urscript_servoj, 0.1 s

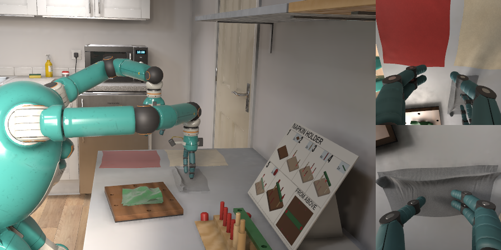R joints 119 30 -81 61 94 -86 -32, 610 -3 32, 1 -1 -100, 4 100 -1, 50, tips 0 -34 145, 12 33 147, -12 33 147. L joints 132 75 -89 108 -72 87 58, 491 196 144, 0 1 -100, 100 -3 0, 46, tips 0 32 145, 12 -31 147, -12 -31 147. Torso joints 357. Base. Camera 310 -1509 559, 18 96 -22, 98 -18 3
servoj([2.0701, 0.5293, -1.4194, 1.0581, 1.6446, -1.4945, -0.5541]) # right
rq_move(155) # right
set_thumb([0.000, -0.034, 0.145]) # right
set_index([0.012, 0.033, 0.147]) # right
set_middle([-0.012, 0.033, 0.147]) # right
servoj([2.2980, 1.3058, -1.5570, 1.8920, -1.2502, 1.5115, 1.0208]) # left
rq_move(162) # left
set_thumb([0.000, 0.032, 0.145]) # left
set_index([0.012, -0.031, 0.147]) # left
set_middle([-0.012, -0.031, 0.147]) # left
set_torso([0.357])
set_base([0.000, 0.000, 0.0000])

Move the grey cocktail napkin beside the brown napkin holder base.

servoj([2.0577, 0.5247, -1.4214, 1.0560, 1.6360, -1.4845, -0.5545]) # right
rq_move(153) # right
set_thumb([0.000, -0.034, 0.146]) # right
set_thumb([0.000, 0.032, 0.146]) # left
set_base([0.000, 0.000, 0.0001])
